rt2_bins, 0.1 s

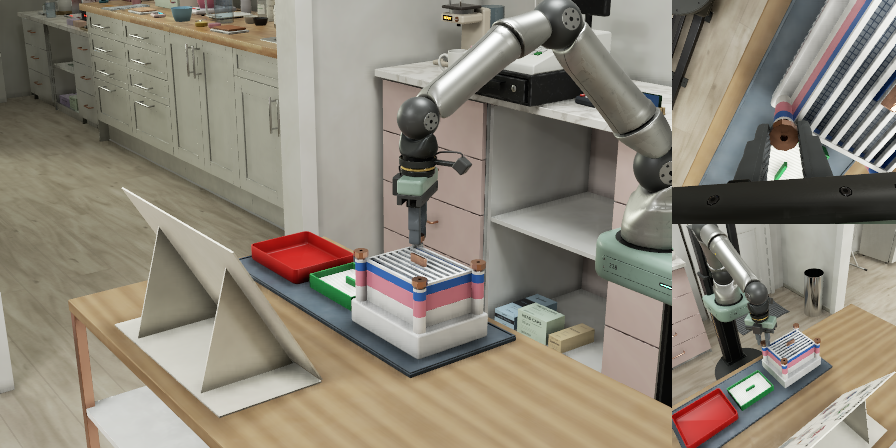R 585 -120 152, 0 0 -100, 82 57 0, 24. Base. Camera 1656 1224 771, -52 -79 -33, -83 56 -2

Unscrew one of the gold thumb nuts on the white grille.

0 128 128 129 128 128 165 254 128 128 128
